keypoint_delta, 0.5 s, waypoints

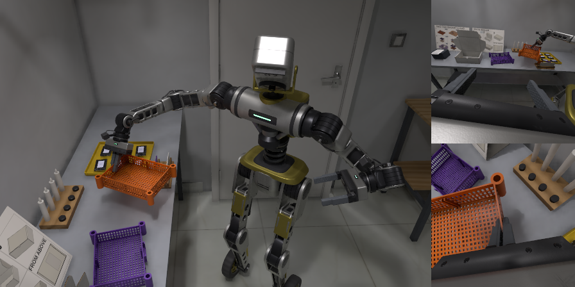R -437 916 1165, -23 82 -52, -92 -1 40, 3. L 322 725 809, -96 27 2, 6 14 99, 110. Base. Camera 1070, 0 56 83, 100 1 0

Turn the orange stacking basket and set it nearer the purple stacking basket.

R459573440539499496544499482 B500500500
